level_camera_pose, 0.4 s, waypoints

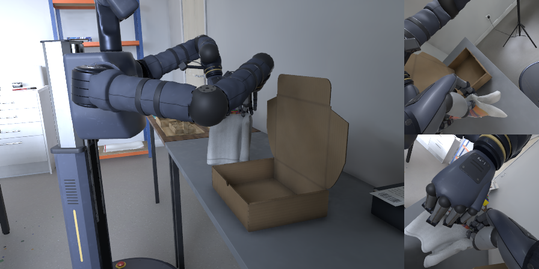R 144 216 1094, 4 98 19, -25 -17 95, 0, tips 20 50 120, 20 63 126, 3 53 123, -13 51 122, -27 54 109. L 44 215 1078, 4 98 19, -24 -18 95, 1, tips 10 -43 122, 23 -56 125, 5 -60 126, -13 -54 122, -28 -54 109. Base. Camera 433, -1 25 97, 100 4 0
R536554524504598519475483595000t500500500i500500500m500500500r500500500l500500500 L511554520504598519476482595001t500500500i500500500m500500500r500500500l500500500 B500500500

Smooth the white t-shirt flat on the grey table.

R536554523503598520471482594001t500528480i500471487m501492495l500499500 L511554518504598519472483594000t511462477i496523489m500515493r501506497l500501500
